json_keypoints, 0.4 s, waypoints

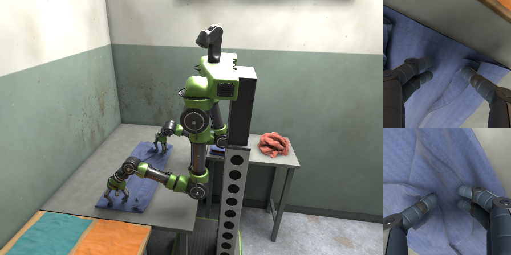R 386 -228 858, 13 0 -99, -84 54 -11, 28, tips 0 -23 144, 12 23 146, -12 22 146. L 478 259 851, 9 0 -100, 93 36 9, 40, tips 0 29 145, 12 -28 147, -12 -28 146. Base. Camera -32 1111 1760, 13 -88 -46, -99 -15 2
{"right": {"points": [369.7, -227.9, 976.9, 405.8, -240.9, 860.6, 365.4, -214.8, 855.3], "thumb": [0.0, -23.1, 144.3], "index": [11.5, 22.7, 145.7], "middle": [-11.5, 22.0, 145.8]}, "left": {"points": [466.7, 259.0, 970.9, 506.0, 270.1, 854.1, 450.0, 248.2, 848.8], "thumb": [0.0, 29.1, 145.3], "index": [11.5, -28.5, 146.7], "middle": [-11.5, -28.2, 146.4]}, "base": [0.0, 0.0, 0.000]}

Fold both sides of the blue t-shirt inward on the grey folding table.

{"right": {"points": [331.1, -224.3, 984.6, 367.4, -240.2, 867.4, 317.0, -208.7, 862.7], "thumb": [0.0, -29.0, 145.4], "index": [11.5, 27.8, 146.7], "middle": [-11.5, 28.2, 146.9]}, "left": {"points": [426.1, 258.7, 978.8, 454.6, 270.6, 858.9, 399.0, 246.6, 858.6], "thumb": [0.0, 29.7, 145.2], "index": [11.5, -28.4, 146.8], "middle": [-11.5, -28.6, 146.7]}}
